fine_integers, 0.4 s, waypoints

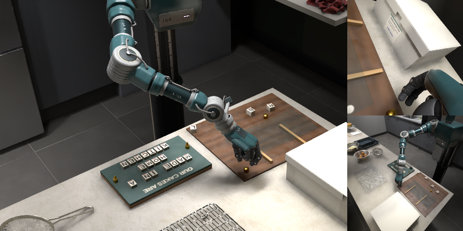R 591 90 61, 0 0 -100, 63 77 0, 29, tips 15 25 124, 23 69 125, 6 69 125, -10 40 66, -22 40 59. Base. Camera 1938 -491 1268, -80 20 -57, 29 95 -7
59107,9049,6147,10530,29554,34,2851,1518,2510,12449,2343,6871,12550,612,6852,12523,-979,4034,6567,-2186,3977,5891,0,0,0

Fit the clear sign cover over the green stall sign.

59011,9057,8220,10537,29571,120,2861,1442,2498,12450,2341,6877,12548,609,6859,12520,-979,4035,6573,-2086,3877,5991,8,-16,-1
